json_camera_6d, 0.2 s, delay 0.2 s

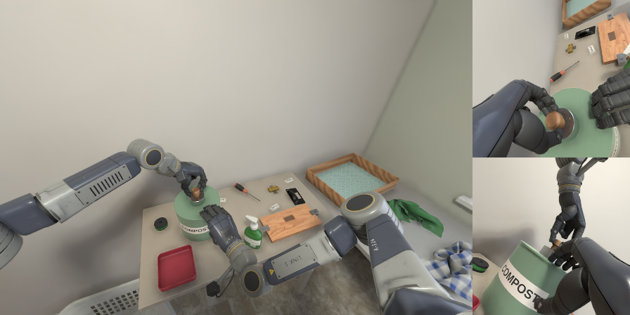R -96 223 628, -47 9 88, -34 -94 -8, 62, tips 15 8 125, 21 85 125, 4 86 125, -12 86 122, -27 88 109. L -143 116 651, 0 82 58, -65 44 -62, 26, tips 15 -27 124, 24 -68 125, 6 -68 125, -10 -40 66, -21 -39 59. Base. Camera 661, 0 -82 -58
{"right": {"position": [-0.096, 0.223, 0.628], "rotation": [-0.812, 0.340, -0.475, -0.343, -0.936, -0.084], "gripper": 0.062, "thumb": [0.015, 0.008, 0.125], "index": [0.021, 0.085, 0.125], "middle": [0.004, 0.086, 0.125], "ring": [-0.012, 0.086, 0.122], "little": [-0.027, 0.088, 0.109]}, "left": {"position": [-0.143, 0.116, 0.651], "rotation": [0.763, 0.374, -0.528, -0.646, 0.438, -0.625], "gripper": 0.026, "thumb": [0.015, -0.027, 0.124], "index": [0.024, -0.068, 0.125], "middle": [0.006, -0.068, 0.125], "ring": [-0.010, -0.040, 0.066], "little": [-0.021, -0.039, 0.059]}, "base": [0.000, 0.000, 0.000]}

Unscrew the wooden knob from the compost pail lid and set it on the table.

{"right": {"position": [-0.096, 0.231, 0.634], "rotation": [-0.811, 0.338, -0.478, -0.358, -0.932, -0.053], "gripper": 0.047, "thumb": [0.015, 0.008, 0.125], "index": [0.020, 0.076, 0.125], "middle": [0.004, 0.071, 0.122], "ring": [-0.012, 0.086, 0.122], "little": [-0.027, 0.087, 0.109]}, "left": {"position": [-0.142, 0.115, 0.652], "rotation": [1.000, 0.019, -0.021, -0.028, 0.577, -0.816], "gripper": 0.009, "thumb": [0.016, -0.040, 0.121], "index": [0.023, -0.061, 0.124], "middle": [0.006, -0.060, 0.123], "ring": [-0.010, -0.040, 0.060], "little": [-0.020, -0.040, 0.055]}, "base": [0.000, 0.000, 0.000]}
